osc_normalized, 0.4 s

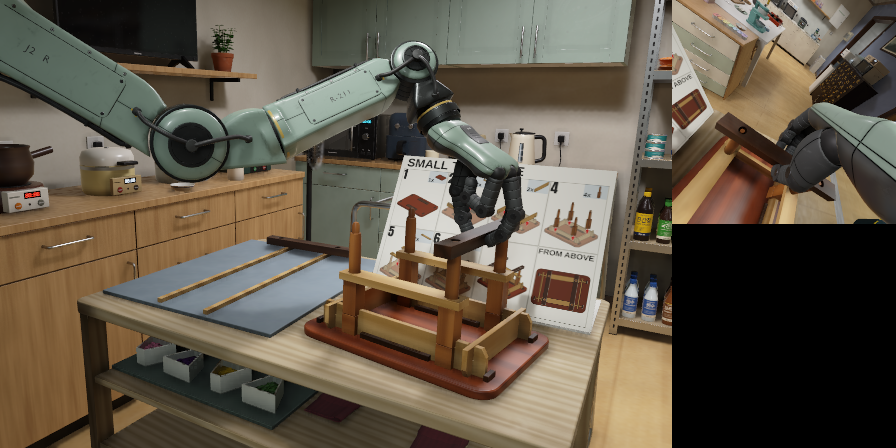R 494 -628 196, 0 -1 -100, -30 -95 1, 21, tips 20 36 148, 31 76 150, 9 77 149, -14 51 67. Base. Camera -320 -729 381, 90 37 -22, 38 -92 2

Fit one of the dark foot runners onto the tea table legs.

[0.000, -0.002, -0.008, 0.012, 0.005, 0.000, 0.89, -0.005, -0.039, 0.009, 0.005, 0.017, 0.004, -0.003, 0.022, 0.004, 0.000, 0.000, 0.000, 0.000, 0.000, 0.000]
